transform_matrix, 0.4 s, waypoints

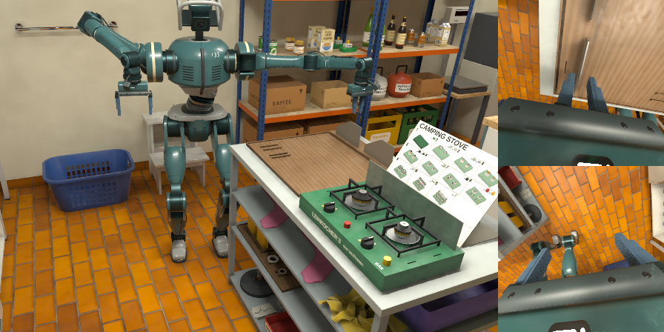R 389 -304 1036, 0 0 -100, 0 -100 0, 110. L 386 667 1005, 0 0 -100, 18 -98 0, 22. Base. Camera 2121 -254 1662, -87 22 -45, 22 97 4
right matrix: 1.000 0.000 0.000 0.389 0.000 -1.000 0.000 -0.304 0.000 0.000 -1.000 1.036; gripper: 0.110
left matrix: 0.984 0.176 -0.002 0.386 0.176 -0.984 0.005 0.667 -0.001 -0.005 -1.000 1.005; gripper: 0.022
base: 0.000 0.000 0.000

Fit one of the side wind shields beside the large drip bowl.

left matrix: 0.983 0.184 0.007 0.369 0.184 -0.983 0.001 0.662 0.007 0.001 -1.000 0.940
